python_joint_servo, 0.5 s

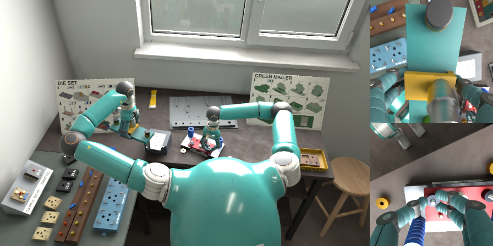R joints 107 47 -82 103 89 -79 24, 465 -46 804, -3 2 -100, 56 83 0, 12, tips 0 -14 145, 12 15 146, -12 14 146. L joints 105 94 -61 110 -73 98 11, 455 334 989, 0 0 -100, 84 -54 0, 65, tips 0 41 145, 12 -41 146, -12 -41 146. Torso joints 395. Base. Camera -543 214 1979, 71 -9 -69, -12 -99 1
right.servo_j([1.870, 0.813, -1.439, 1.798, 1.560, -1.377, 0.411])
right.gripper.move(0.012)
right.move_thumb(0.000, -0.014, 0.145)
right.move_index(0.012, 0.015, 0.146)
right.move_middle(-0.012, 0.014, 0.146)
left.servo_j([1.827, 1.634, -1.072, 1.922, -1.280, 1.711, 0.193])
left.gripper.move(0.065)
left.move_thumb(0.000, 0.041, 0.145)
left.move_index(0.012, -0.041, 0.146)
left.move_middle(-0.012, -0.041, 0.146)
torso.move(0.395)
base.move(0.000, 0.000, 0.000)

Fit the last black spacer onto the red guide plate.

right.servo_j([1.860, 0.810, -1.444, 1.800, 1.548, -1.369, 0.414])
right.gripper.move(0.000)
right.move_thumb(0.000, -0.008, 0.142)
right.move_index(0.012, 0.009, 0.144)
right.move_middle(-0.012, 0.008, 0.144)
left.servo_j([1.834, 1.633, -1.067, 1.920, -1.275, 1.721, 0.195])
left.gripper.move(0.050)
left.move_thumb(0.000, -0.006, 0.126)
left.move_index(0.012, -0.001, 0.135)
left.move_middle(-0.012, 0.000, 0.133)
